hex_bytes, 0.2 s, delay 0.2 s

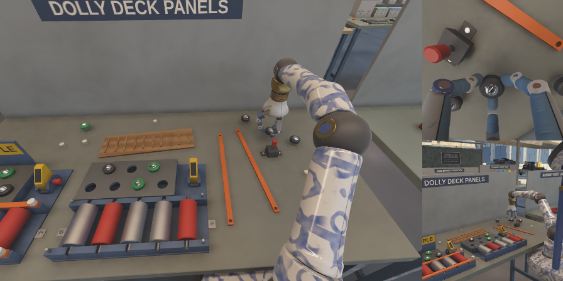R 240 517 608, 0 100 -1, -19 1 98, 33, tips 0 -25 146, 20 11 146, -22 13 146. Base. Camera 1418, 0 69 73, 100 0 0

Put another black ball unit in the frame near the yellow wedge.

A6D72D6DA7FB7F96CDDE5800800800800800800800800800800800800
